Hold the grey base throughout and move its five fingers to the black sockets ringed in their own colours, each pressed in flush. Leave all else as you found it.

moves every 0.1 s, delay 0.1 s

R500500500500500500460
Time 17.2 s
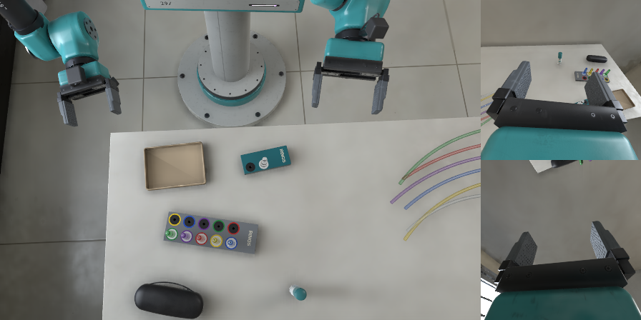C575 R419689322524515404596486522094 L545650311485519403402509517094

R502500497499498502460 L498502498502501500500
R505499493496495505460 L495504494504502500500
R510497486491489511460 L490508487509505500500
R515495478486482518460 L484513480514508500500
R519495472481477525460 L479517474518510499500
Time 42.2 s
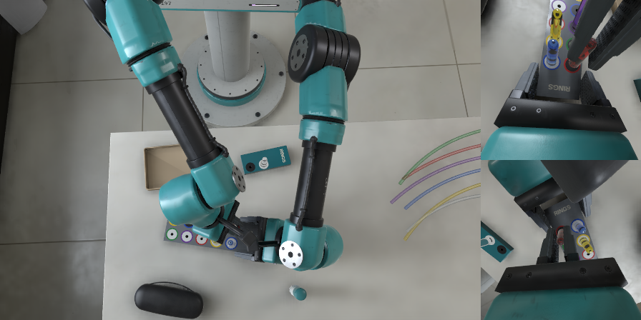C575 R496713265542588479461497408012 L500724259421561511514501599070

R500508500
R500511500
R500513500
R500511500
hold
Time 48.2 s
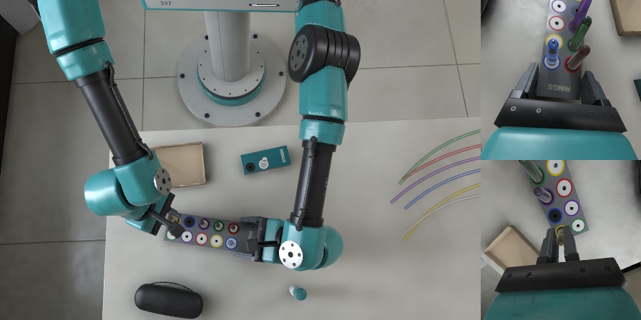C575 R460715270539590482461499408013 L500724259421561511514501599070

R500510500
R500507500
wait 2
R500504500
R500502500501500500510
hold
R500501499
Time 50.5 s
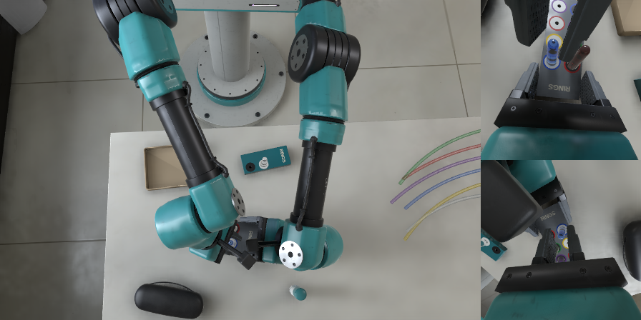C575 R495711255540590483461499408023 L500724259422561511514501599070

R500510500
R500504500
hold
hold
hold
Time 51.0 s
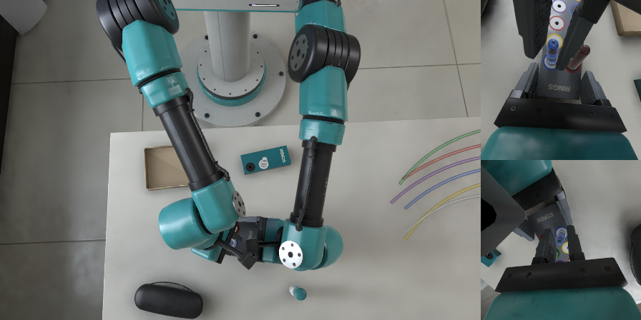C575 R495716255540590482461499408023 L500724259422561511514501599070

R500501500
R500501501500500500477
hold
hold
hold
hold
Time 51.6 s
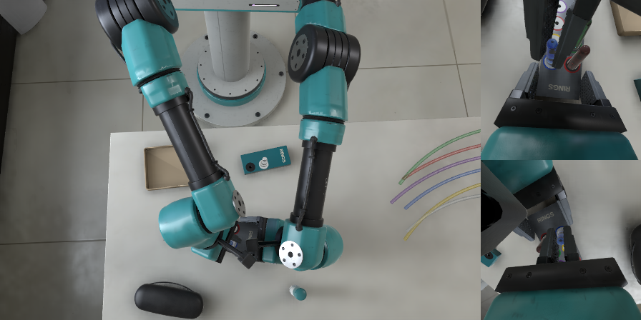C575 R495716256540590482461499408012 L500724259422561511514501599070

R500499500
hold
R500497500
hold
R500496500
R500496500
R500495500
R500496500
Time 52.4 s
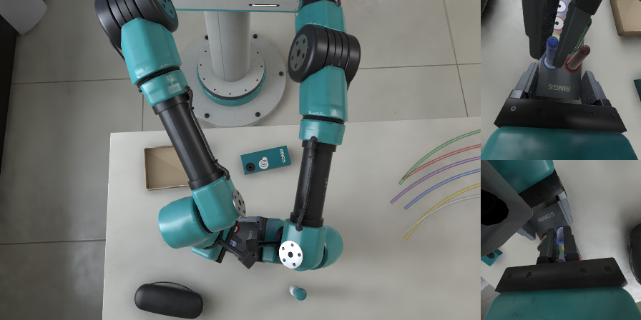C575 R495715256540590482461499408012 L500724259422561511514501599070

R500495500
R498493500
R488491502
R477491504
R466493505
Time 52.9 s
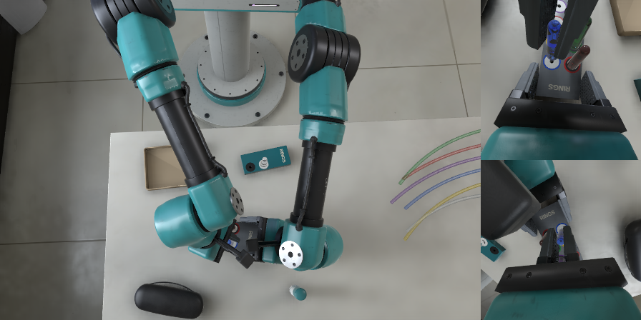C575 R493711256540590482461499408012 L500724259421561511514501599070

R460497507
R457499510
R460500515
R475503521
R491506524
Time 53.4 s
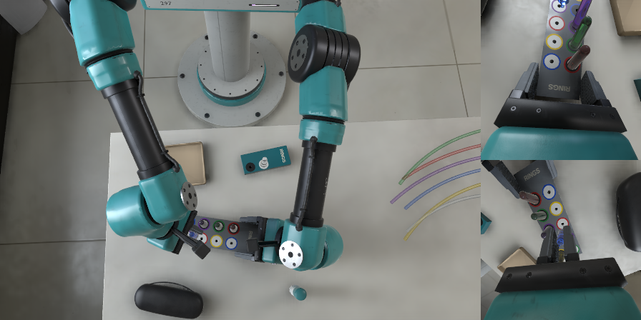C575 R472709261540590482461499408012 L500724259421561511514501599070

R499507517
R500508507
R500506501
hold
R500500500
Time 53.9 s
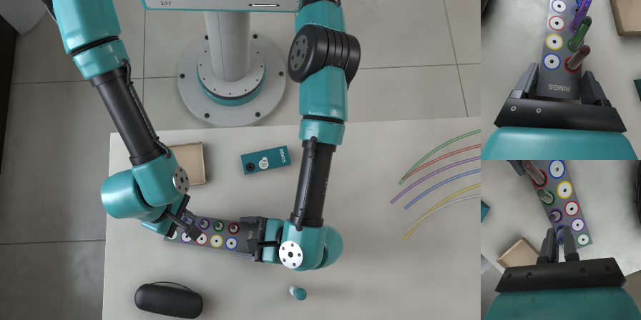C575 R469712268540590482461499408012 L500724259421561511514501599070

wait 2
R500501499
R500502499
R500503500
R500504500
R500506499
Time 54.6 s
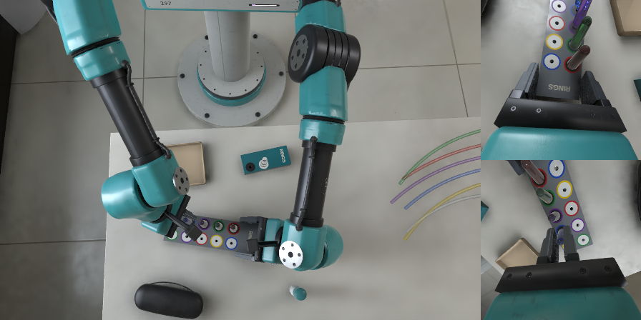C575 R469713268540590482461499408012 L500724259421561511514501599070

R500508499
R500510500499500501500
R500512500
R500511500
hold
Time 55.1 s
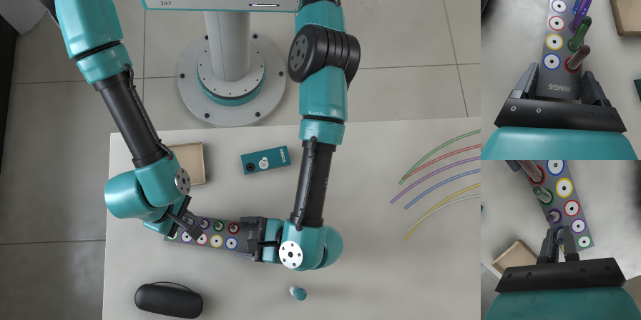C575 R469716268539590482461498408013 L500724259421561511514501599070

hold
R500504500
R500502500501500500510
R500501500
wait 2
R500499499
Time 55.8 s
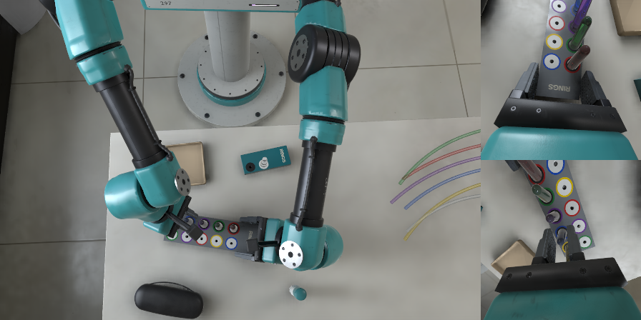C575 R469716268540590482461499408022 L500724259421561511514501599070

R500495499 L499505500
R499488500 L500502499500500500524
R498476501 L500501499
R496467504500500500540
R487465512500500500540
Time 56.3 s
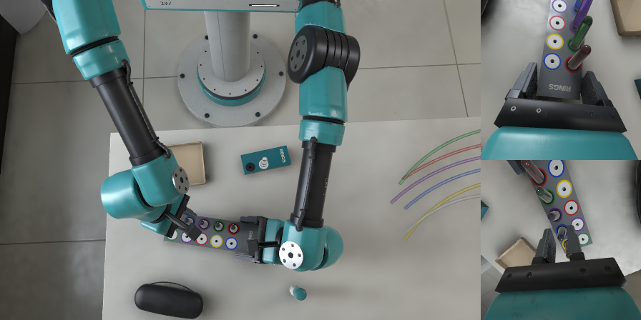C575 R469711268540590482461499408022 L500724259421561511514501599079

R477470521500500500540
R471474527500500500540
R470478529500500500540 L499500501
R472481528500500500539 L500495501
R475484524 L501486501
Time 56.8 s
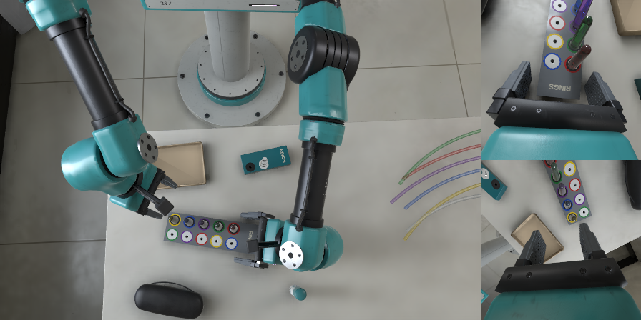C575 R457694280540590481461498408064 L500724259422561511515501599094

R482488518 L503472501
R490493511 L504461503
R495497505 L509455510
L513456517
R500500500 L516459522
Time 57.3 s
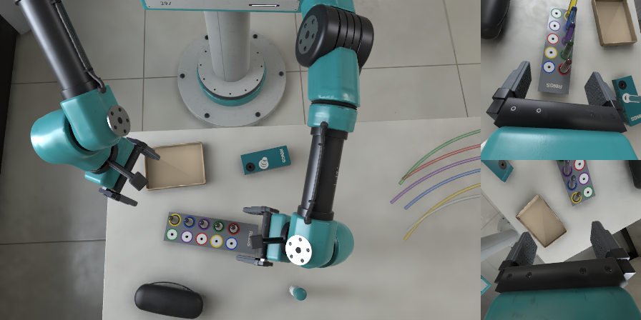C575 R448689288540590481461498408094 L502708261421561511514501599094

L515467523
L512477518
L507487511
L503494506
hold
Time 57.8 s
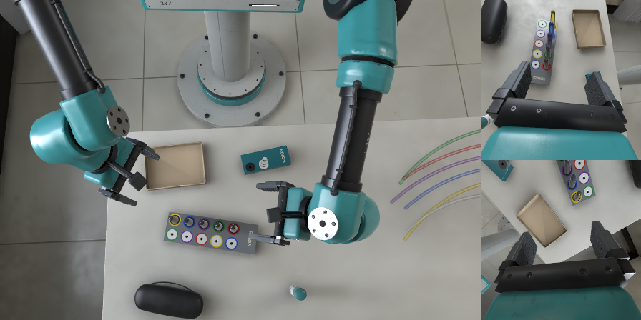C575 R448689288539590482461498408094 L508692271421561510514501599094

L500500500
hold
hold
hold
hold
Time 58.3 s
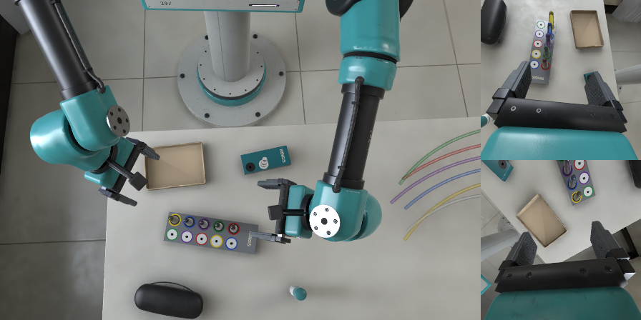C575 R448689288539590482461498408094 L509692272421561511514501599094

hold
hold
hold
hold
hold
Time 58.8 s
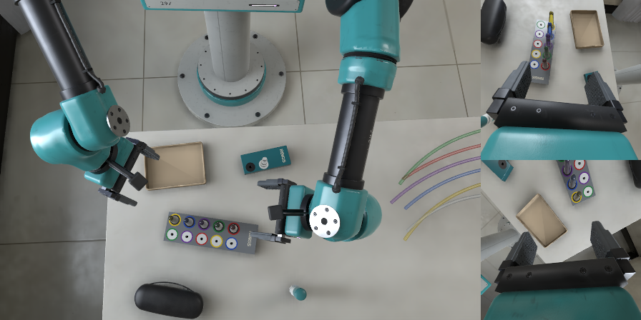C575 R448689288539590482461498408094 L509692272421561511514501599094

done
